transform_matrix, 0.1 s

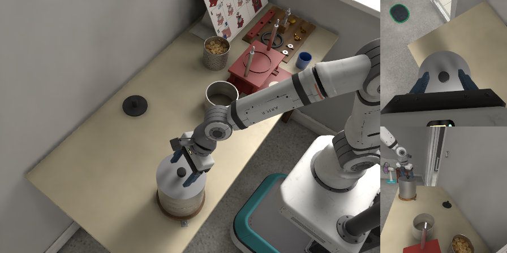R 414 405 985, 17 40 -90, 92 -39 0, 72. Camera 170 702 1879, 31 -41 -86, -76 -65 4
matrix: 0.348 0.921 0.173 0.414 0.828 -0.389 0.404 0.405 0.440 0.002 -0.898 0.985; gripper: 0.072

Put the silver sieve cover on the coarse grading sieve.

matrix: 0.304 0.940 0.151 0.411 0.845 -0.340 0.413 0.402 0.440 0.002 -0.898 1.016; gripper: 0.110
